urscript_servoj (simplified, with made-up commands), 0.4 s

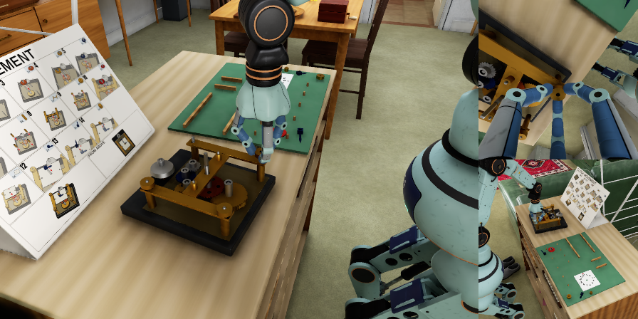R joints -23 15 118 -7 40 -150, 370 155 101, 0 -2 -100, -100 5 0, 20, tips 0 -18 146, 16 9 146, -16 8 146. Torso joints 268. Base. Camera 238 686 500, 25 -75 -61, -95 -31 -1
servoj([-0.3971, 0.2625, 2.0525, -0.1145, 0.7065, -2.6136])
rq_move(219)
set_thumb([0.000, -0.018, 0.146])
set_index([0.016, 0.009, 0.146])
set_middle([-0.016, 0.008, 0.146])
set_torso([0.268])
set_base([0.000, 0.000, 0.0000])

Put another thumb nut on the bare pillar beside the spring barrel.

servoj([-0.3953, 0.2802, 2.0556, -0.1132, 0.6884, -2.4405])
rq_move(245)
set_thumb([0.000, -0.010, 0.142])
set_index([0.007, 0.002, 0.142])
set_middle([-0.007, 0.001, 0.141])
